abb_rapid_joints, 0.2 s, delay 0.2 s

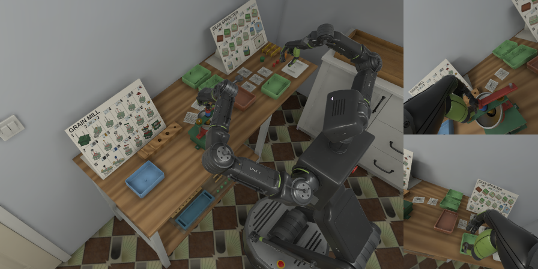R joints 123 73 -83 110 -87 88 -126, 435 -310 319, 4 26 -97, 98 -17 -1, 26, tips 15 26 124, 24 67 125, 6 67 125, -10 40 66, -22 39 60. L joints 120 31 -101 93 81 -75 64, 562 108 258, 4 0 -100, -100 -1 -4, 4, tips 18 -34 124, 15 -62 125, 7 -45 63, -10 -43 56, -22 -42 51. Torso joints 341. Base. Camera -39 780 1287, 41 -42 -81, -73 -68 -1
T_ROB_R: MoveAbsJ [122.5,72.7,-83.2,110.1,-86.8,88.0,-125.7], vmax, fine, tool0;
T_ROB_R: g_MoveTo 25.8;
T_ROB_R: Set_thumb [14.8,26.3,124.3];
T_ROB_R: Set_index [24.0,67.1,125.2];
T_ROB_R: Set_middle [6.3,67.0,125.0];
T_ROB_R: Set_ring [-9.8,39.9,66.0];
T_ROB_R: Set_little [-21.6,38.6,59.5];
T_ROB_L: MoveAbsJ [120.3,31.0,-101.4,92.6,80.9,-74.7,64.2], vmax, fine, tool0;
T_ROB_L: g_MoveTo 4.1;
T_ROB_L: Set_thumb [17.6,-34.1,123.6];
T_ROB_L: Set_index [15.4,-61.7,125.0];
T_ROB_L: Set_middle [6.7,-44.6,62.6];
T_ROB_L: Set_ring [-10.3,-43.2,55.6];
T_ROB_L: Set_little [-21.9,-41.7,50.8];
Set_torso [340.5];
Set_base [0.0,0.0,0.0];

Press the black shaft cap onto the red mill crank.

T_ROB_R: Set_thumb [14.8,25.5,124.5];
T_ROB_R: Set_middle [6.8,67.2,125.0];
T_ROB_R: Set_ring [-9.8,39.8,65.9];
T_ROB_R: Set_little [-21.4,38.5,59.5];
T_ROB_L: MoveAbsJ [120.3,31.0,-101.4,92.7,80.9,-74.8,64.2], vmax, fine, tool0;
T_ROB_L: g_MoveTo 0.0;
T_ROB_L: Set_thumb [17.6,-52.1,117.6];
T_ROB_L: Set_index [18.6,-44.3,118.9];
T_ROB_L: Set_middle [6.7,-44.7,62.5];
T_ROB_L: Set_ring [-10.5,-43.5,55.3];
T_ROB_L: Set_little [-21.4,-41.5,51.2];
Set_base [0.1,0.0,0.0];
